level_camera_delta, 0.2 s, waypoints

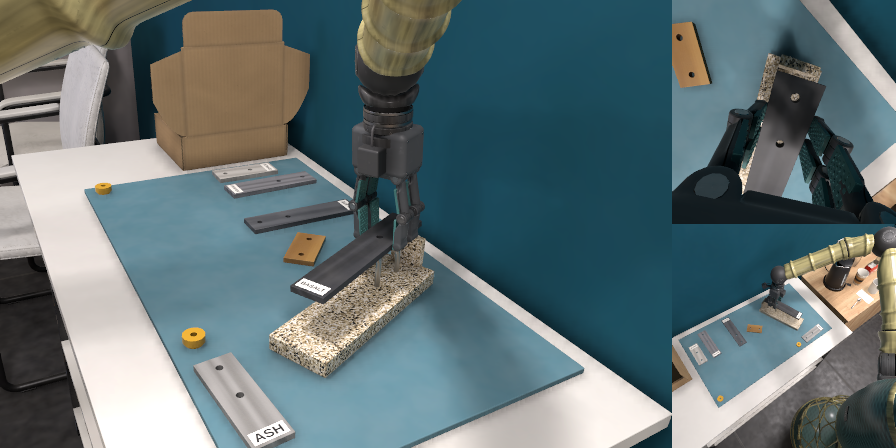R 89 388 777, 7 100 1, 82 -5 -58, 50. Base. Camera 515, 2 45 89, 100 -5 0

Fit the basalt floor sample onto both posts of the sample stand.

R503502499500500500488 B500500500
